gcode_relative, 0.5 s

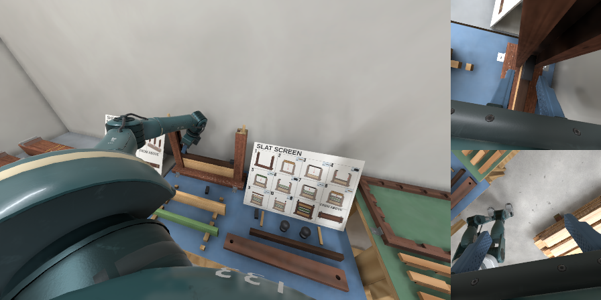R 349 -443 544, 0 0 -100, 0 -100 0, 110. L 429 638 163, -18 43 -88, 92 40 1, 34. Base. Head 42 38. Camera 94 58 648, 59 53 -61, 67 -75 0

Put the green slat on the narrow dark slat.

T2 G91 G1 X-60.7 Y-71.8 Z0.3 A-6.7 B-3.0 C0.4 S34.0
